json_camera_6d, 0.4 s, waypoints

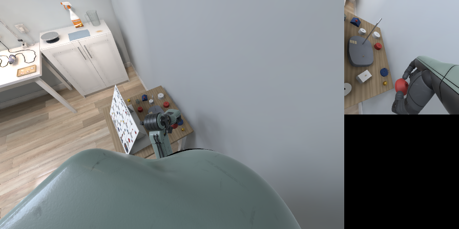R 11 64 752, 24 59 77, 34 -80 50, 24, tips 22 27 129, 22 86 131, 8 54 76, -14 52 67. Base. Head 35 58. Camera 1658, 0 -53 -85
{"arm": {"position": [0.011, 0.064, 0.752], "rotation": [-0.908, -0.143, 0.394, 0.342, -0.797, 0.498], "gripper": 0.024, "thumb": [0.022, 0.027, 0.129], "index": [0.022, 0.086, 0.131], "middle": [0.008, 0.054, 0.076], "ring": [-0.014, 0.052, 0.067]}, "base": [0.000, 0.000, 0.000], "head": [0.610, 1.011]}

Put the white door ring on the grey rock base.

{"arm": {"position": [0.010, 0.064, 0.752], "rotation": [-0.908, -0.143, 0.394, 0.341, -0.798, 0.497], "gripper": 0.009, "thumb": [0.022, 0.033, 0.127], "index": [0.023, 0.079, 0.128], "middle": [0.008, 0.053, 0.077], "ring": [-0.014, 0.052, 0.067]}, "base": [0.049, 0.004, 0.161], "head": [0.609, 1.011]}
